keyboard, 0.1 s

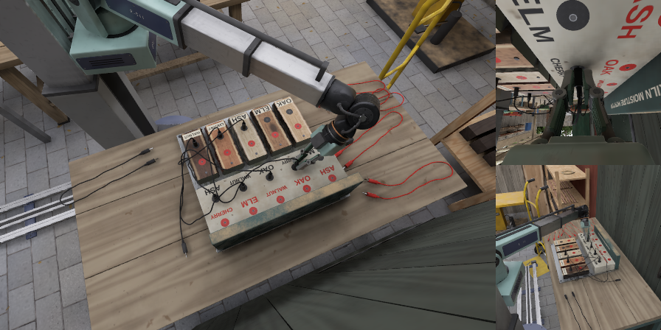R 150 686 314, -53 82 -22, 38 1 -92, 12. Base. Camera 1606, -1 91 41, 100 1 0

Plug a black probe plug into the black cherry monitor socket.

> z18
